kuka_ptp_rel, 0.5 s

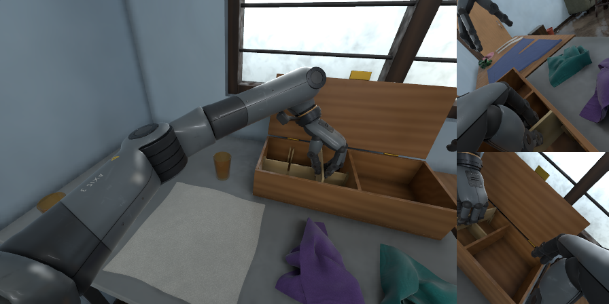R joints 74 103 -51 99 -75 72 -171, 529 -320 227, -1 0 -100, 99 17 -1, 96, tips 17 -13 122, 29 106 123, 6 107 125, -18 107 121. L joints 87 26 -56 63 115 -80 -47, 599 -88 100, -9 -5 -99, 21 98 -7, 0, tips 17 -38 123, 24 -55 125, 6 -52 124, -13 -49 120. Torso joints 446. Base. Head 17 34. Camera 135 26 439, 79 24 -56, 30 -96 0

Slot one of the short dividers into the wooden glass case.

R: PTP_REL {A1 -0.34, A2 0.13, A3 -0.19, A4 0.29, A5 -0.02, A6 -0.54, A7 0.03}
L: PTP_REL {A1 -1.17, A2 0.07, A3 -1.43, A4 0.55, A5 0.10, A6 1.61, A7 -0.92}
SET_torso({t1 3.3})
